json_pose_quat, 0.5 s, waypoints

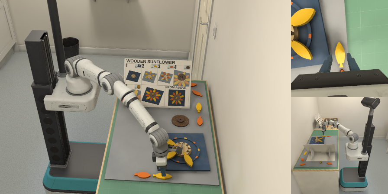R 595 -557 61, 14 0 -99, -2 -100 0, 43. Base. Camera 550 -1638 1339, -4 79 -61, 100 6 1
{"arm": {"position": [0.595, -0.557, 0.061], "rotation": [0.002, -0.997, 0.008, -0.072], "gripper": 0.043}, "base": [0.000, 0.000, 0.000]}

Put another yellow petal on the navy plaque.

{"arm": {"position": [0.594, -0.558, 0.055], "rotation": [-0.001, -0.997, 0.004, -0.072]}}
